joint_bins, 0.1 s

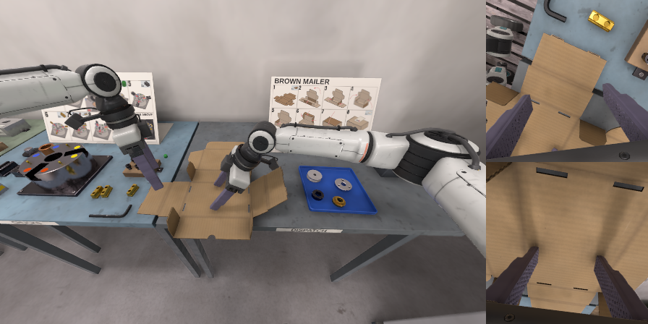R joints 82 25 -91 94 91 -57 -18, 471 48 19, 5 51 -86, -100 10 0, 80. L joints 107 41 -108 82 112 -86 -27, 507 225 93, -10 -11 -99, 90 41 -13, 100. Torso joints 341. Base. Head -5 43. Camera 151 -8 455, 73 -7 -68, -9 -100 0

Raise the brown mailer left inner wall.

128 128 128 128 128 128 128 158 130 133 123 137 122 132 106 246 128 128 128 128 128 128
